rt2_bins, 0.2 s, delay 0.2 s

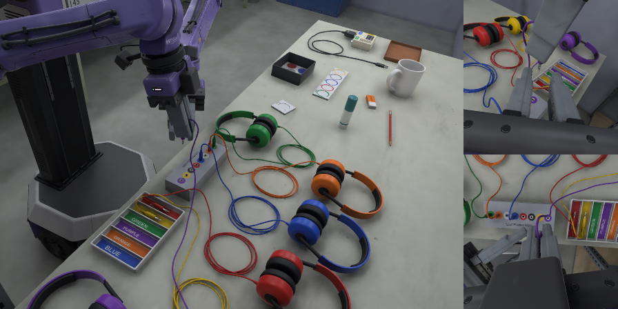R 574 -291 909, 25 4 -97, 17 -99 0, 7. L 553 -266 876, 48 -84 -27, -87 -50 0, 24. Camera 842 -762 1327, -26 71 -66, 91 41 9

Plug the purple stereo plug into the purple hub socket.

0 129 126 107 128 128 121 255 101 143 117 120 123 141 190
